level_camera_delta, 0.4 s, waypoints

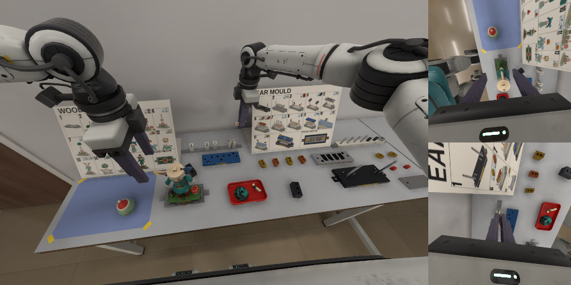R 118 401 476, 1 100 1, 12 1 -99, 7. L -180 316 209, 1 100 0, -13 0 99, 75. Base. Head -5 48. Camera 1317, 0 74 67, 100 0 0

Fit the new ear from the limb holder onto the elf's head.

R454412440499500499494 L390519475500501501500 B500500500
